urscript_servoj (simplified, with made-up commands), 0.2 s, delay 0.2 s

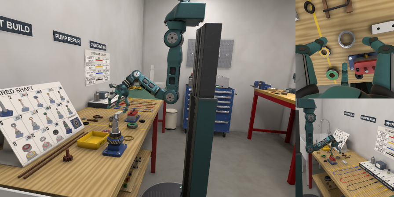R joints 17 -7 129 36 -81 128, 422 -29 94, 29 -2 -96, -75 -63 -21, 99, tips 0 -58 153, 50 29 153, -50 29 153. Torso joints 748. Base. Camera 209 1095 381, 1 -98 -19, -100 -2 4
servoj([0.2980, -0.1232, 2.2578, 0.6244, -1.4172, 2.2281])
rq_move(84)
set_thumb([0.000, -0.058, 0.153])
set_index([0.050, 0.029, 0.153])
set_middle([-0.050, 0.029, 0.153])
set_torso([0.748])
set_base([0.000, 0.000, 0.0000])

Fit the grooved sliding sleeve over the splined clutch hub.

servoj([0.3200, -0.1226, 2.2352, 0.6314, -1.4063, 2.2019])
rq_move(83)
set_thumb([0.000, -0.057, 0.153])
set_index([0.050, 0.028, 0.153])
set_base([0.000, 0.000, -0.0001])
